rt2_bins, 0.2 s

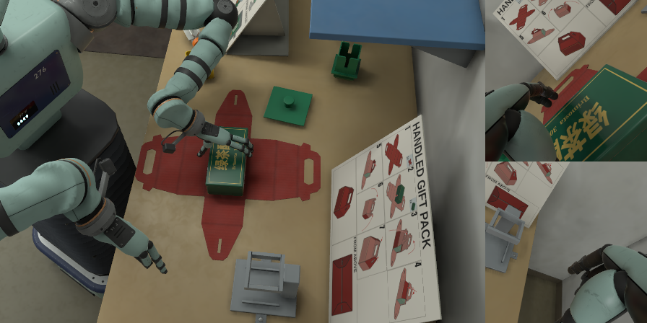R 539 -140 286, 0 0 -100, 100 0 0, 60, tips 13 -10 103, 13 88 104, 5 37 63. L 450 214 56, 19 5 -98, -86 -48 -19, 81, tips 13 26 94, 18 -104 94, 3 -105 96. Base. Camera 861 -269 1090, -30 41 -86, 82 57 -2

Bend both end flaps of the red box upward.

0 128 128 128 128 128 128 66 128 128 128 128 128 128 128 128 128 128 128 148 128 128 128 0 128 128 128 128 128 128 128 128 128 128 128 128
